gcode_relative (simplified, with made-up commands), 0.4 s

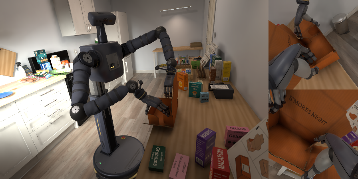R 524 -150 934, 10 13 -99, 97 22 13, 96, tips 15 -19 120, 21 108 123, 4 112 122, -13 113 118, -28 110 98. L 511 58 959, 1 0 -100, -18 98 0, 20, tips 15 -30 124, 21 -66 125, 4 -65 125, -12 -65 122, -28 -68 109. Base. Camera 842 -834 1401, -52 77 -38, 85 52 -10

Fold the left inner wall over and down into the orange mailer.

T1 M100 (thumb) 0.0 1.1 -0.4
T2 G91 G1 X-2.9 Y2.4 Z-0.1 A0.0 B0.0 C0.0 S20.7
T2 M100 (thumb) -0.4 6.5 0.3
T2 M100 (index) 0.8 0.5 0.0
T2 M100 (middle) 0.0 0.2 0.0
